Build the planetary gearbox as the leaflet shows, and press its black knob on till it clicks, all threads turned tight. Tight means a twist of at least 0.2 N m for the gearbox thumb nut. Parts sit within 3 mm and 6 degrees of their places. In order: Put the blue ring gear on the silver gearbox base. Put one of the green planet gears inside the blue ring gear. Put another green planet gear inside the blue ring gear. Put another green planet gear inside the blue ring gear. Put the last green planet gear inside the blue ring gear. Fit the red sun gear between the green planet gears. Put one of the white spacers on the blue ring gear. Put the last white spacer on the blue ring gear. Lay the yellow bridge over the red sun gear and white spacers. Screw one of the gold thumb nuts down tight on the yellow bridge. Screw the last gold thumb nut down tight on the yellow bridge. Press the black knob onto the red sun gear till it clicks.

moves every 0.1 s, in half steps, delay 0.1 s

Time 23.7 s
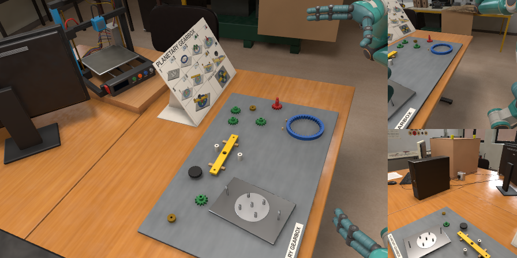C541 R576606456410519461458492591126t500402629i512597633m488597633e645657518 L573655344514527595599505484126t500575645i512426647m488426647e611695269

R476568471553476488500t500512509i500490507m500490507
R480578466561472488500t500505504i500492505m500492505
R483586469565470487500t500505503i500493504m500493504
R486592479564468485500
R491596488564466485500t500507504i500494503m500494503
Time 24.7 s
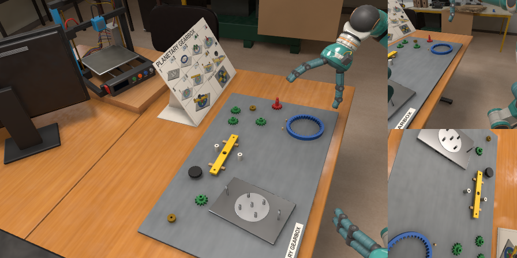C541 R570652451445579472417447514126t500419642i512580642m488580642e646637519 L573655344514527595599505484126t500575645i512426647m488426647e611695269

R513598542549464472500i500501500m500501500
R519594547542464470500
R524588551537466469500
R529580552529470469500
R529568546521474471500e487416468
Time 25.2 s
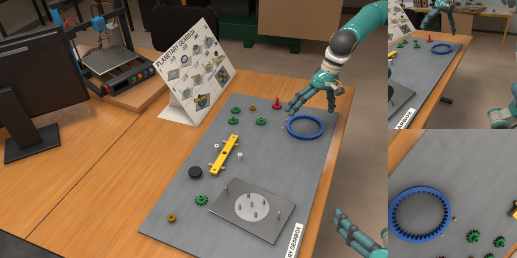C541 R575678464474596495409473467126t500416641i512582642m488582642e646619516 L573655345514527595599505484126t500575645i512426647m488426647e611695269

R521550534515480479500e482442472
R514534521511486487500
R507516511504494493500
hold
hold
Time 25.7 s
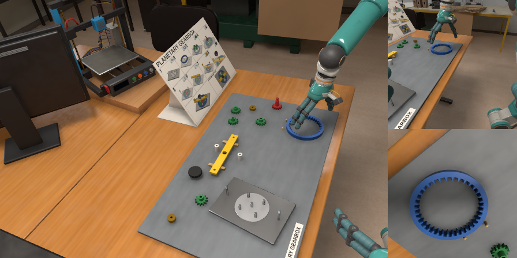C541 R580690472491599505413495450126t500416641i512582642m488582642e642605510 L573655344514527595599505484126t500575645i512426647m488426647e611695269

R494514510499502498500
R489530520496502493500
R486542526495502489500
R485548529495502489500
R488542524496502493500
